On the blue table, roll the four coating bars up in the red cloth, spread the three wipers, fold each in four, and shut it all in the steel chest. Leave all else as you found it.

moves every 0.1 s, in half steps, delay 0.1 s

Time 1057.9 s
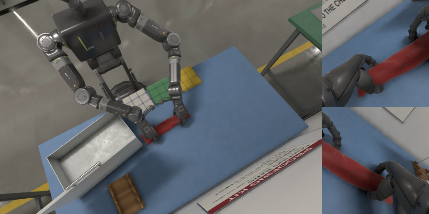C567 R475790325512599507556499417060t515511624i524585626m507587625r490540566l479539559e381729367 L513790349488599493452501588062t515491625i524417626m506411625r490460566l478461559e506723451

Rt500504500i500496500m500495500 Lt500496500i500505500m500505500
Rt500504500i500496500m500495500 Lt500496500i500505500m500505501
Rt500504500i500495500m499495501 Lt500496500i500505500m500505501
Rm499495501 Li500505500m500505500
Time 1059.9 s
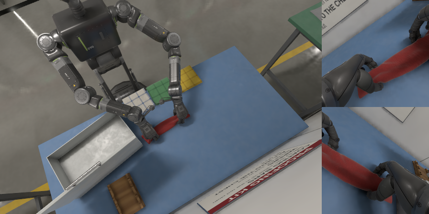C567 R475790325512599507555499417053t515509624i523583626m506571626r490540566l479539559e381729367 L513790349488599493452501588042t515488625i524430626m507432626r490460566l478461559e506723451

Rm500494500 Lt501489499i499505499m499506498r500499499l501500499
Rm500493499 Lt501483498i499507499m500508497r500500497l501500497
R497502503m500493499 Lt501481497i499508498m500509497
Rm500493499 Lr500500497l501500497
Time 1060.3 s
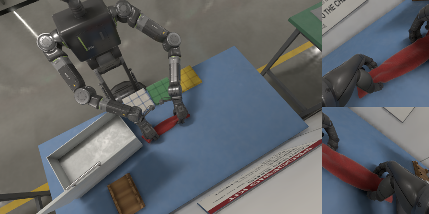C567 R475790325512599507555499417052t515508624i523583626m506567626r490540566l479539559e381729367 L513790349488599493452500588040t515487625i524430626m507432626r490460563l479461557e506723451

Rt500501500 Lt501481497r500500497
Rm500493499 Ll501499498
Rt500505500i500499500m500497499 Lr500500497l500500498
Rt500512500i500496500m500495498r500500498l500501498 Ll500500498
Rt500517499i500493500m500492497r500500497l501500497 Lr500499497l500500498
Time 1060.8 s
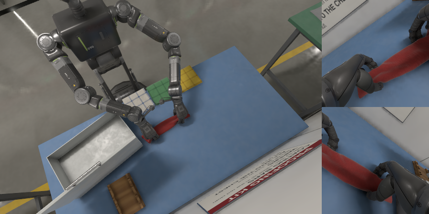C567 R475790325512599507555499417051t515508625i523582626m506566626r490540566l479539559e381729367 L513790349488599493452500588040t515487625i524431625m507432626r490460559l479461554e506723451

Rt500517499l501500497 Ll500499498
Rt500517498i500493499m500491497r500500497l501500498 Lr500499498
Rm499490497r500500497l500500498 Lr500499499l500499499
Rl500500498 Ll500499499
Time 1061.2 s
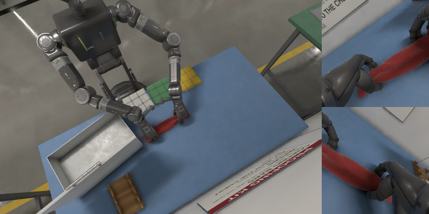C567 R475790325512599507555500417049t516509624i524581625m506566626r491540562l479539555e381729367 L513790349488599493452500588040t515486625i524431625m507432626r490459557l479460552e506723451

Rt500518498r500500497l500500498 Lr500499499
Ri499493499l500501498 Lr499499499l500499500
Rr499501497l500501498 Lm499510497r499499499l500499500
Rm500490496 Lr500499499
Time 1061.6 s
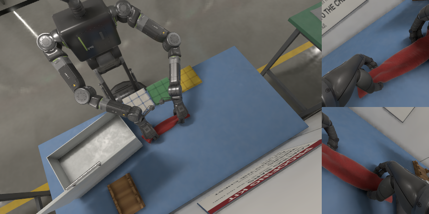C567 R475790325512599507555500417048t515510624i523581625m506565626r490540558l479540553e381729367 L513790349488599493452500588040t515486625i524430625m506432626r490458556l478458551e506723450

Rl500501499
Rm500490497r500501498l500501499
hold
R499498502r500501499l500501499 L497500503
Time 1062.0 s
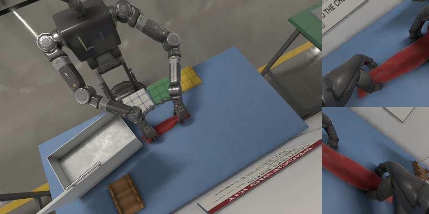C567 R475790325512599507555500417048t516510624i523581625m506565626r490542556l478541551e381729367 L513790349488599493452500588040t515486625i523431625m506432626r490457556l478458551e506723450

R499496502i500492500r500502499 L496496502
R499492502e501490493 L497492500
R499488502m500490496e499486489 L497488500
R499486502e499488492 L496488502500500500500
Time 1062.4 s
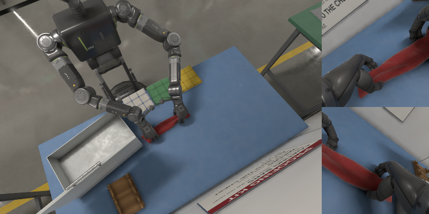C567 R475789325511599508555500417047t516511624i524581626m506564626r490543556l478542551e381727366 L513789349488599494452500588033t515482624i523434625m506434626r490457556l478458551e506723451

R497486503t500517498i499492499m500490496 L496490502t501486498
R497486503t500517498i499492499m500491497 L494486500i500505499m500508497r500500501
R497484503t500514498i500492499m500492498 L494482500t500490498i500505499m500508497
R496482502t500510499i500492499m500494499 L496478502i500504500m500505499
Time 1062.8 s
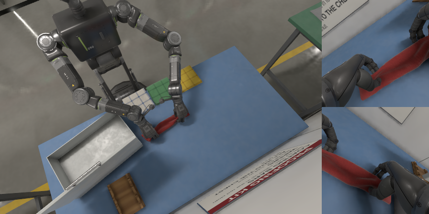C567 R475787326512599508556500417022t516527623i523573625m506554623r490543556l478542551e380726365 L513787349488599494452500588013t516469622i523439624m506442623r490457556l478458551e507722451

R495478503t500502500i500496500m500496501 L497476503t500498500m500503500r499499500
R496478505t500497501m500498501r500500501 L496478505t500497500i500503500m500503500
R497482503t500498501i500499500m500498501r500499501l501499501 L497482503t499502502i501500501m501500502r500503510l501503509
R497488500t500500501i500498500m500497500r500499501 L496490502t499501502i501500501m501500502
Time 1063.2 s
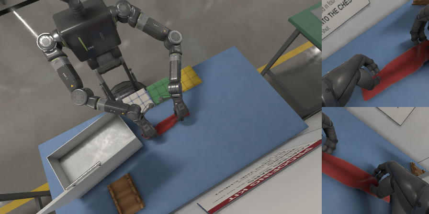C567 R475783326512599507556500417018t516527623i523569625m506551624r490543556l478542551e379725363 L513783350488599494452500588008t516466623i523442624m506445623r490458559l478459553e508720452

Rt500504500i500497500m500496500 Lt499500502i500501501m500501502
Rt499499501i501502501m501501501r500498505l500499505 L497496500t500497501i500503501m500504501
Rt499503501i501498501m501498501r500498509l500498508 Lt500495500i500504500m500504500
Rt499503501i500497501 Lt500494500i500505500m500503500
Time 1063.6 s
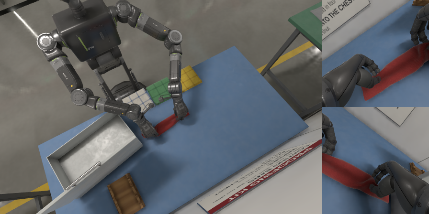C567 R475782326512599508556500417015t515529624i524569625m507549625r490540562l478540556e379725363 L513783350488599494452500588004t515465625i524444625m506448625r490460566l479461560e508720452

Rt500506500i500494500 Lt500494500i500505500
Rt500506500i500493500 Lt500495500i500504500
Rt500506500i500493500 Lt500498499i500501499m500501499
Rt500506500i500494500 Lt501493498i499504499m500504498r500499499l500500499
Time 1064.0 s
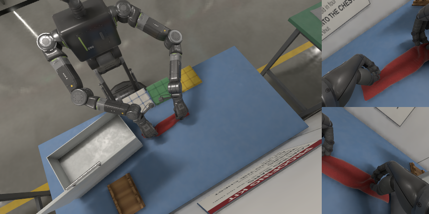C567 R475782326512599508556500417005t515534625i524560626m507548626r490540566l478539559e379725363 L513783350488599494452500588000t515460625i524449625m506449625r490460566l479461560e508720452

Rt500507499i500493499 Lt501488496i498506498m499506497r500500497l500500497
Rt500508499i500493499 Lt501487496m499506497r500500497l501500497
Rt500508499i500494500m499497499 Lt500497499i500501499m500501499r500500497l501499497
Rt500503499i500495500 Lr500500497l501499497
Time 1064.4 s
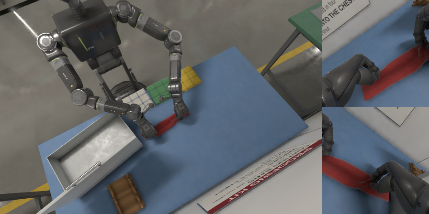C567 R475782326512599508556500417000t516537626i524554626m507550627r490540566l478539559e379725363 L513783350488599494452500588000t515457624i523449625m506450625r490460563l479461557e508720452

Ri499493499 Lr500500497
Rt500509497i499496498m499495497 Lr500499498l500499498
Rt500516496i498495498m499493496r500500498l501500498
Rt501520494i498495498m499491495r500500497 Ll499500500
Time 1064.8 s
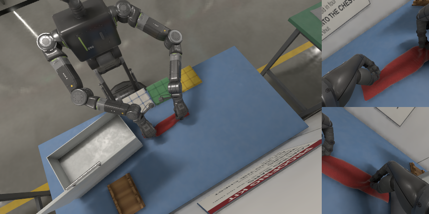C567 R475783326512599508556500417000t516537625i524548625m506549626r490540565l479539559e379725363 L513783350488599494452500588000t515458624i524449625m506450625r490459560l479459554e508720452

Rt501521493l501500497 Ll500501501
Rr500500497
Rm498490495r500500497l501500497
Rt501525490i498492496m498488493r500500497 L496498502t500498499
Rt503535484i496487494m497483490r500500497l500500498 L492496501t500503500i500496501m500496501r500500502l500500501
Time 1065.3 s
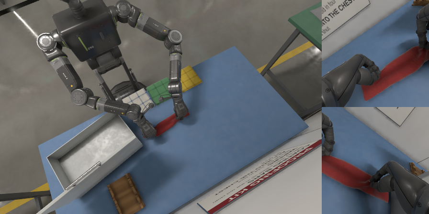C567 R475783326512599508556500417000t516537626i523549625m506549627r490540561l479539555e379725363 L513783350488599494452500588000t515458624i524449625m506450625r490459560l479460555e508720452

R497496503t504538481i495486493m499482489l500501498 L487496500t500512501i501489501m500487501r500501503l500500503
Ri495486493r499501498 L483494498t500516501i501483502m500484501r500502504l500500503
R496496502t503538481l500501498 L483494498t500502500i500498500m500498500r500501503
R496492502r500501498 L486494498t500501499i499499499m500499499r500500502l500500502
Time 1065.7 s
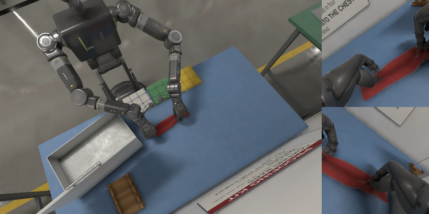C567 R475782326512599508556500417000t516539625i524549625m506548626r490541558l479540553e379725363 L511782349488599494452500588019t515470625i525436627m506436626r490461564l478460558e508721452

R496488502i496484492l500501499 L490496499t500505500i499495499m500495500
R497486503r500501499 L493496499t500513500i499487500m500486500r500499501
R497488503r499501499l500501499 L493496499t500517500i500483500m500483500l501501501
R499488502r499501499 L490496499t500517500i500483500m500483500
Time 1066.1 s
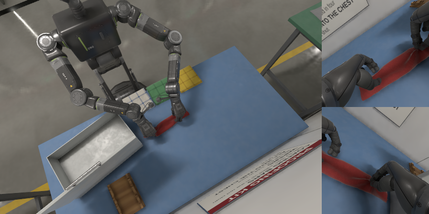C567 R475781326512599508556500417000t517540625i523550626m506549627r490542557l478541551e378725363 L509782349488599494452500588033t515477625i524429626m507429626r490460566l478460559e508721452

R497486500r500502499 L490496499t500518500i500483500m500483500
R499486502 L490496499t500517500i500483500m500483500
R497486503r500501500 L490496499t500512500
R497486503 L490496499
